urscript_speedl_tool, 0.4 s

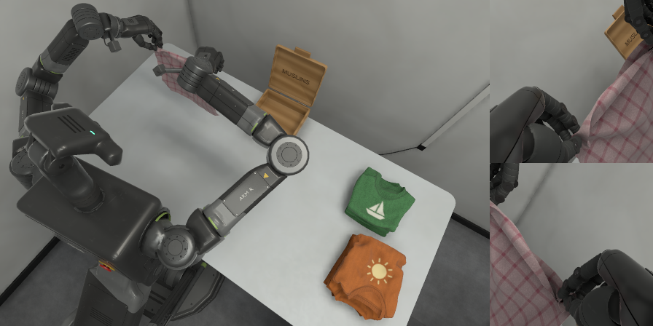R -128 755 654, 4 97 26, 10 -26 96, 0, tips 15 50 121, 25 56 126, 3 56 125, -13 49 122, -27 51 109. L -304 756 760, 21 97 14, -80 25 -55, 0, tips 15 -44 122, 21 -58 125, 4 -55 124, -12 -52 121, -28 -53 109. Base. Camera 1072, -1 91 41, 100 1 0

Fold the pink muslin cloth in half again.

speedl(in_tool([-0.038, 0.075, 0.093, -0.12, 0.01, 0.00]), a=5) # right
rq_move(255) # right
set_thumb([0.000, 0.000, 0.000]) # right
set_index([0.000, 0.000, 0.000]) # right
set_middle([0.000, 0.000, 0.000]) # right
set_ring([0.000, 0.000, 0.000]) # right
set_little([0.000, 0.000, 0.000]) # right
speedl(in_tool([-0.048, -0.068, 0.089, 0.14, 0.00, -0.03]), a=5) # left
rq_move(255) # left
set_thumb([0.002, -0.024, -0.012]) # left
set_index([-0.001, 0.013, -0.006]) # left
set_middle([0.000, 0.007, -0.004]) # left
set_ring([0.000, 0.000, 0.000]) # left
set_little([0.000, 0.000, 0.000]) # left
set_base([0.000, 0.000, 0.000])
